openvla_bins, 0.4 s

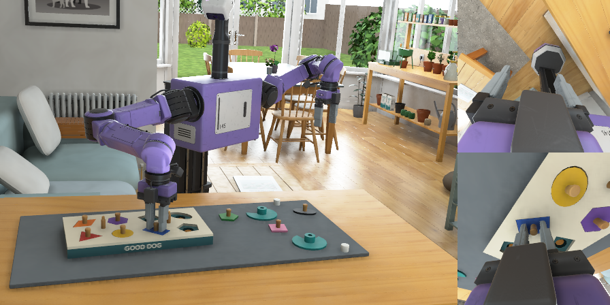R -195 196 1517, -6 96 26, -93 -14 34, 26. L 367 -118 2136, -5 96 26, -66 17 -74, 94. Base. Camera 658, 5 -96 -26

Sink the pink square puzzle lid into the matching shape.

144 103 127 128 121 126 72 128 128 128 128 128 128 255 128 128 128
